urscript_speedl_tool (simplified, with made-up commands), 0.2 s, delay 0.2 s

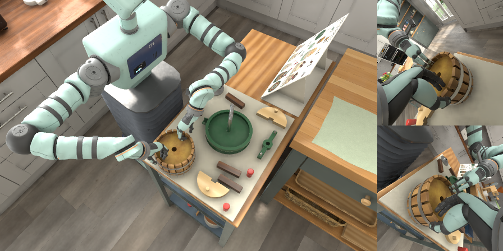R -164 898 389, 8 97 -21, 72 9 69, 23, tips 13 22 105, 20 57 106, 5 57 105. L -57 899 496, 9 99 -6, 71 -2 70, 24, tips 12 -21 104, 20 -57 105, 5 -57 105. Base. Camera 1016, -5 86 51, 100 6 0

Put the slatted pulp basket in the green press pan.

right: speedl(in_tool([0.000, 0.001, 0.012, 0.00, 0.00, 0.00]), a=5)
right: rq_move(237)
right: set_thumb([0.001, 0.022, 0.000])
right: set_index([0.000, -0.017, 0.000])
right: set_middle([0.000, -0.016, 0.000])
left: speedl(in_tool([0.004, 0.003, 0.009, 0.00, 0.00, 0.00]), a=5)
left: rq_move(221)
left: set_thumb([0.001, -0.013, 0.000])
left: set_index([0.000, 0.015, 0.000])
left: set_middle([0.000, 0.014, 0.000])
set_base([0.000, 0.000, 0.00])
